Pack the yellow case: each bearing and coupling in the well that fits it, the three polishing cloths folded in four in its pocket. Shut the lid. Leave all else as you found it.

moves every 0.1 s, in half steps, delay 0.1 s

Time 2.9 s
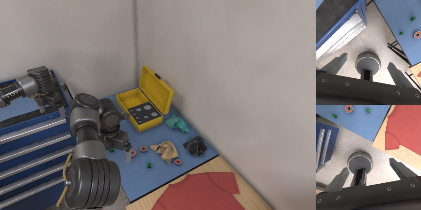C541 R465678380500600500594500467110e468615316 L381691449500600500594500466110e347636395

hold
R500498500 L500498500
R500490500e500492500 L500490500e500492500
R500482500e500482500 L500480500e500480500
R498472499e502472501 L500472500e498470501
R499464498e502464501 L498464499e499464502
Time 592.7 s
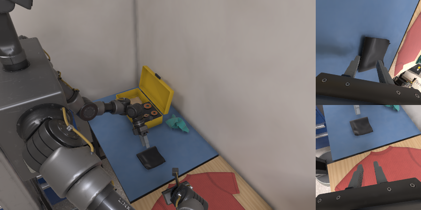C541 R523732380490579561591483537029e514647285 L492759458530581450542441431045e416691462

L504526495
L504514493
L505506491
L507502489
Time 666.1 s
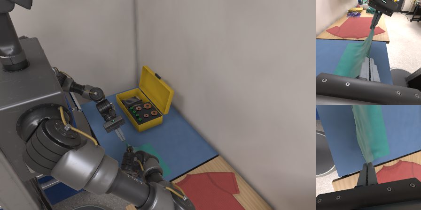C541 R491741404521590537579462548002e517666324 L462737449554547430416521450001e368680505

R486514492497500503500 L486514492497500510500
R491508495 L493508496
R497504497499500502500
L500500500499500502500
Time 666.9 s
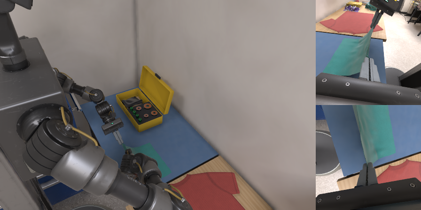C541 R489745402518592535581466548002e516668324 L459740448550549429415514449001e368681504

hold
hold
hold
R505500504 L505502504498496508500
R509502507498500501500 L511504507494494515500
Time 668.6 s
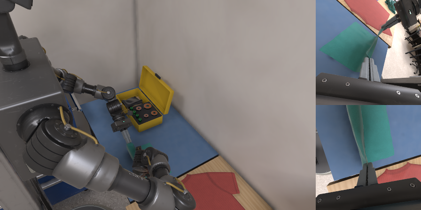C541 R497749408511594532583473550002e518666329 L469745454543558431438464431001e382682503

R518510511497500503500 L521514514497482524500
R518512511497500503500 L521514514497482524500
R518512511497500503500 L522514512497482524500
R518512511497500503500 L518514511497482524500
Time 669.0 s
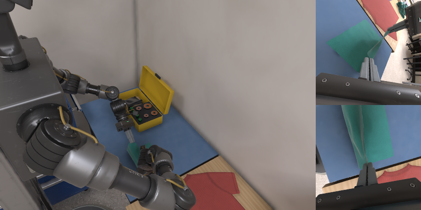C541 R501752410508595529583477550002e518666333 L474749457540564435456451425001e389682501

R516512511498500506500 L519514514497482524500
R516512511498500506500 L520514512497482524500
R518510511497500503500 L519514514498482522500
R518510511497500503500 L522514512500480521500
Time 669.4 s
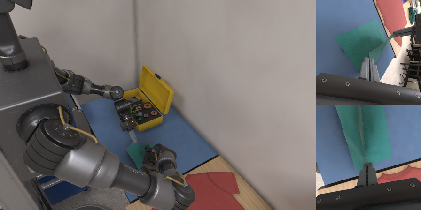C541 R504754412505596528584480550002e518666335 L477751459538569438473444422001e393682500

R518510511497500503500 L519514514502480521500
R518512511496500505500 L519514514502480521500
R517510513e504492524 L521514514502480521500
R518510511498500506500 L521514514502478521500
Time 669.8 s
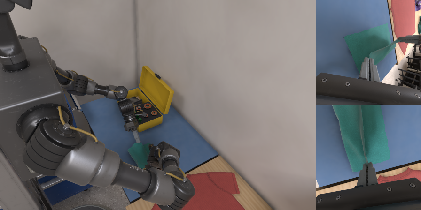C541 R508757415502597526585484551002e518665340 L482754462535575444495442418001e401682498

R518510511496500505500 L522514512504478522500
R518510511 L519514514504478522500
R518510511497500503500 L520514512502480521500
R516512511496500505500 L519514514502480521500
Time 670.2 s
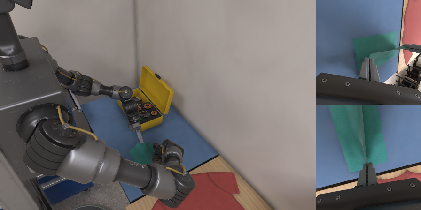C541 R512759417500597524585488551002e518664344 L486757465531581451516445418001e407681496

R517512513496500505500 L521512514507480521500
R518512511496500505500 L520514516509480519500
R516510511496500505500 L519514514510482517500
R514508508496500505500 L517512513508486515500
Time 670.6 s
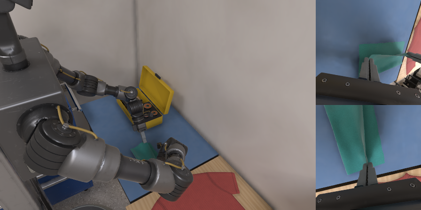C541 R515761419496597522585492551002e518664349 L490760468526587457532451419001e414679494

R511506507 L514508510507490512500
R509504505499500502500 L509506507506492508500
L505504504505494505500
R502500501
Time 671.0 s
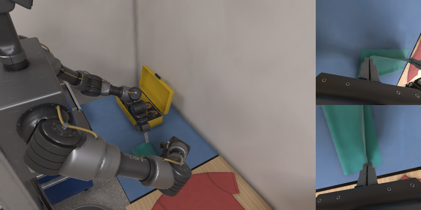C541 R517762421494598521586494551002e517664353 L493762469522590463542457420001e420677491

hold
hold
R503502503497500503500 L503504503502498501500
R507506504 L507508504505496504500
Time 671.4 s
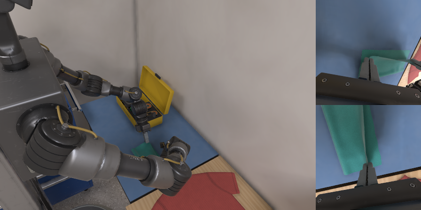C541 R517762421494598521586494551002e517664353 L493762470522591464542458420001e420677491

R509506507496500505500 L513510506507496506500
R509508505496500505500 L512510508506494508500
R509506505 L512510510507494506500
R507506504499500504500 L509510507507496506500
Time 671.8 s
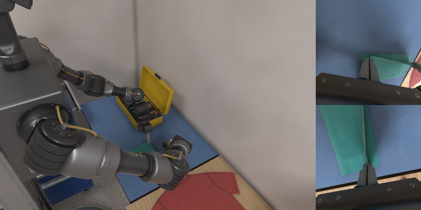C541 R519764422491598519586499552002e516663357 L495764471519593468547463420001e425675489

L503506503505498504500
R502500501 L502500501
hold
hold
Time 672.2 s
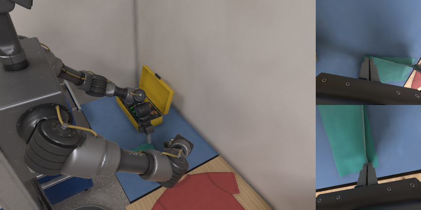C541 R520764423489598518586500551002e515663359 L496765471518594471548466419001e427675487

R500500500
R502500501500500500510 L499500502500500500510
R503500503500500500508 L499500504500500500509
R507500504500500500518 L496500505500500500515
R509496507 L497498503
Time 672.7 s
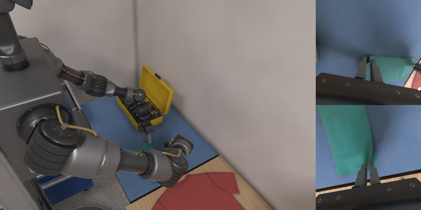C541 R521764423489598518586500551009e515663360 L496765472518594471548466419010e427674487

R509488505500500500511 L497490503500500500508
R505468504 L495470505
R501454502 L490452506498498499500
R492450506501500496500 L482448505494494498500
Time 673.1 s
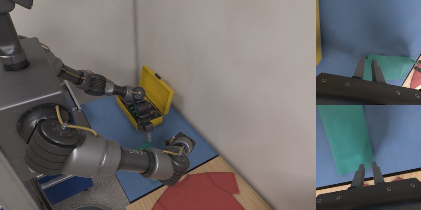C541 R522759424489598518586500551021e518661359 L495760473518594471549465420018e424675491

R483460508502500494500 L475454508488488499503
R476472510504500493500 L469468508482482499500
R473480513506500493504 L468476510478476498500
R473486513507500491500 L464482509477476500500
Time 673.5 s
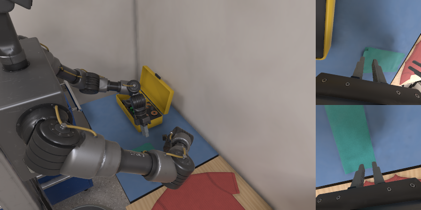C541 R518753426494598521586494551021e519660355 L489752475523590463557457430021e413678496

R472488513505500491505 L466480509478476498500
R470488512505498491500 L467480507478476498500
R471488515505500491500 L466482509478476498503
R471486515507500491500 L468482512478476498500e442510515
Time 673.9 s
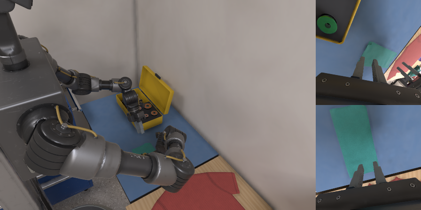C541 R513750428500597524585488551026e519661354 L483749476530584456566448446021e404680498

R471488515507500491503 L468482510478476498504e439506518
R472488513507500491500e499502502 L468480510478476498500
R471490515505500491500 L468482510478476496500
R471492515505500491500 L468486512478476496500
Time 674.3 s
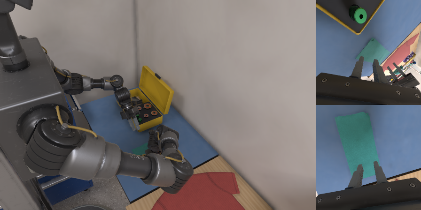C541 R507748431506596528584480550029e518662354 L476745479540577449573440467025e392682501

R466496518505500491500 L469492508478476498500
R462500518503500490500 L473494509478476498500
R459504520503500490504 L476498506478476498503
R457508521503502490500 L477500508478476496500
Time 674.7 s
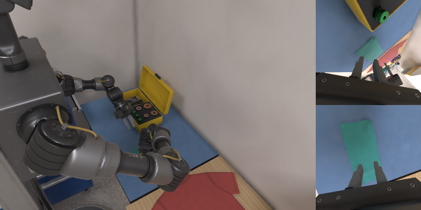C541 R500747435512594530582473550029e516664356 L470743480550568446576435489025e381685500

R457510521503502490505 L478504506478476496500
R456512525501500490500 L475504508478476498500
R456512523501500490500 L475506508478476498500
R459510522503502490500 L477504508480478499500
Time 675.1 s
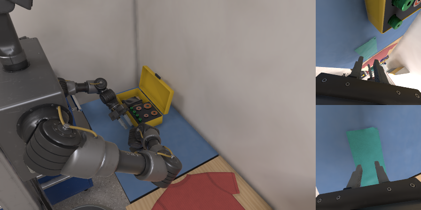C541 R491749440519593532581467549034e511668362 L465743482561558446574434513028e371687496

R459510520503502490503 L479506507480478497500
R462510518502502492500 L482504505482480497500
R469508516502500492500 L482504503484482498500
R478506513502500494500 L488500505488486499500
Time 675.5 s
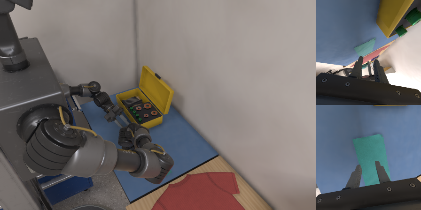C541 R482752444526591533579461547037e503672369 L461744484570549448569436534028e363689490

R483504508499500496500 L491502502492490500500
hold
R498500501
L500500500
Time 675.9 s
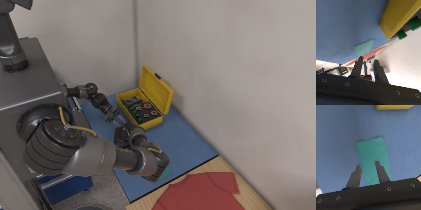C541 R480752445527590533578459547037e501673371 L460745484573547450567438539028e361690489

L500500500
R500500500
R496506507499500504500e497496512
R489514516495500511495e487496523
R484522527491498516500
R481526532488498520494
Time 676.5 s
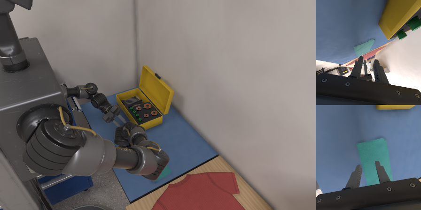C541 R479754447523592531580464548032e499673374 L460745484573547450568437539028e361690489

R478528535486498519500
R478528535486498521500
R481528532488500520500
R487530525491500516500
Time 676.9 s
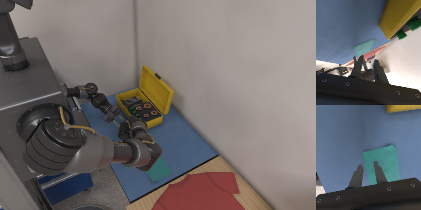C541 R475759454511597523583478552029e493672382 L460745484573547450568437539028e361690489

R493530519495500511500
R499526512496500505500
R500522506
R499518502
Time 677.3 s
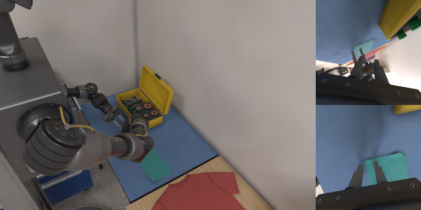C541 R473765458503598518584488553029e486671389 L460745484573547450568438539028e361690489

R498510499
hold
hold
R501504498499500502500
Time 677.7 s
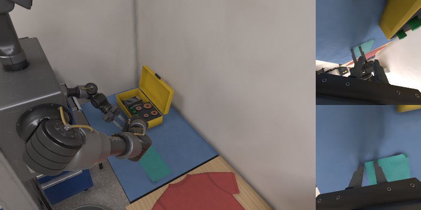C541 R473767458503598518584488553029e484672390 L460745484573547450568437539028e361690489

R501504498499500504494
R502504501
R504504501500500500490
R506502502501500496500
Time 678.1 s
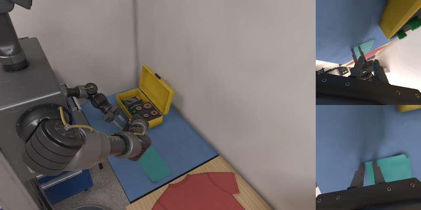C541 R473768458501598517584490553019e484671391 L460745484573547450567437539028e361690489

R508502502502500494496
R508502502504500495500
R507502504504500495497
R506502502
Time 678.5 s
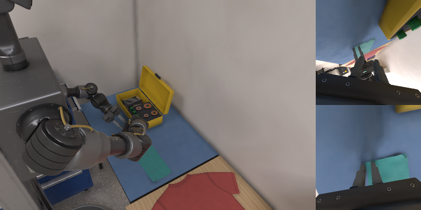C541 R474768459503598519584487553012e484671390 L460745484573547450567437539028e361690489

R507502504
hold
hold
hold
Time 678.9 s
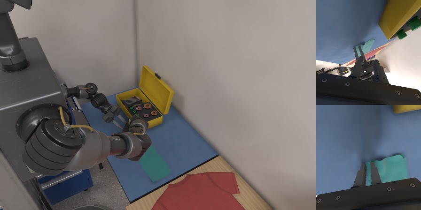C541 R475768459504598519584486553013e484671391 L460745484573547450568437539028e361690489

hold
R502502501505500504500
R504500501511498505500
R506500502514498508500
R506500502516498509500
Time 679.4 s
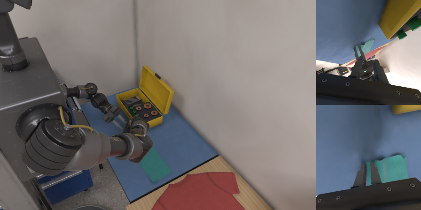C541 R475767459502597523584486553012e488673387 L460745484573547450567437539028e361690489

R506500502518498511500
R504500501518496511500
R506500502518496509500
R507500504518498509500
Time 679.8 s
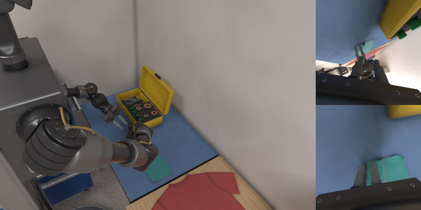C541 R476767460493593535584486553013e493675379 L460745484573547450567437539028e361690489

R509500505518498511500
R509500505518498511500
R509500505518496509500
R509498505516498509500
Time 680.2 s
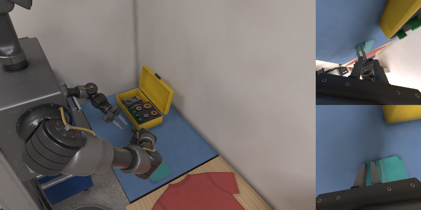C541 R477767460486588545584487553013e495676374 L460745484573547450568437539028e361690489

R511500505516498509500
R511500505516498511500
R510500503514498508500
R508500502513498506500
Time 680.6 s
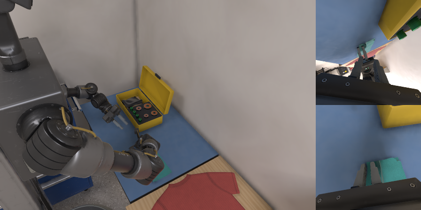C541 R479767461479581554584486552012e496678369 L460745484573547450568437539028e361690489

R505500504511498505500
R505500504507498504500
hold
hold
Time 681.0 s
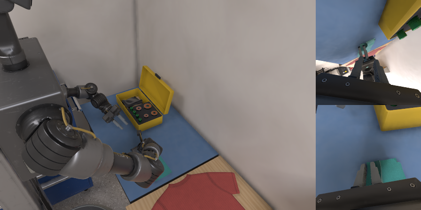C541 R480766461475576560584486553012e496679368 L460745484573547450567437539028e361690489

hold
hold
hold
R501492498500500500503
R501484496500500500507
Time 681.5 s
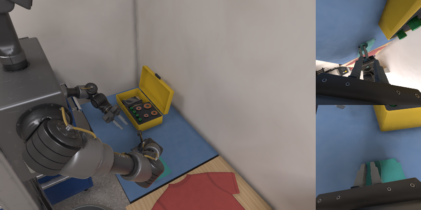C541 R480766461475576560584486553012e496678367 L460745484573547450568437539028e361690489

R506480493497502503500
R509480490495502505512
R515480492492502508500
R519484491489500509507e521476514
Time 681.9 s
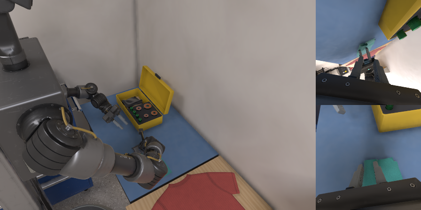C541 R481762460474577558585489552027e499677366 L460745484573547450568437539028e361690489

R523488492487502511500e519474520
R521490493487502509504
R519494497490502506500
R519498499494500500500
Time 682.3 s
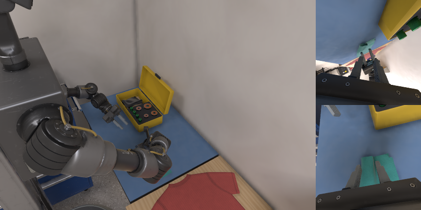C541 R486760459470580552586499551038e503672369 L460745484573547450568438539028e361690489

R515502500494500498500
R511504499
R508502500
R504500501499500498503
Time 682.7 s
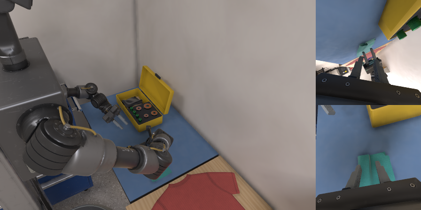C541 R489760459470582550586500551038e503671371 L460745484573547450568437539028e361690489

hold
hold
hold
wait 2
R500510500500500500497
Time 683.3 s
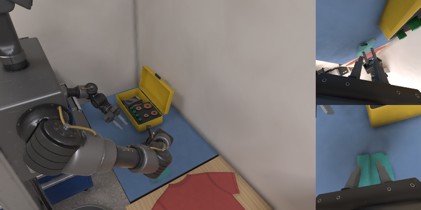C541 R489760459471582549586500551041e503671372 L460745484573547450568437539028e361690489

R498518501
R498522501
R499520502500500500495
R499520502
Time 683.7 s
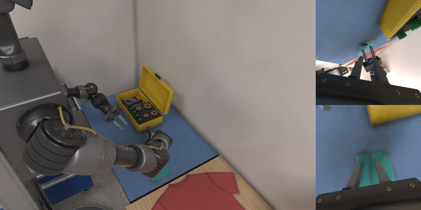C541 R489764459471582549586500551033e500672374 L460745484573547450568437539028e361690489

R498516501
hold
hold
hold
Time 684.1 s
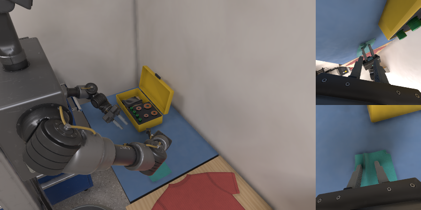C541 R489766459471582549586500551033e498672376 L460745484573547450568437539028e361690489

R500500500500500500496
hold
hold
R500500500500500500505
R500500500500500500490
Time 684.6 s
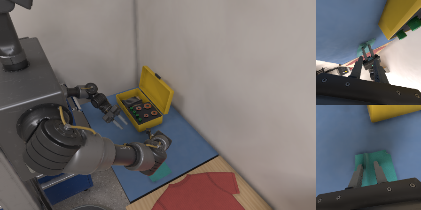C541 R489766459471582549586500551028e498672376 L460745484573547450568437539028e361690489

hold
R500498500500500500504
hold
hold
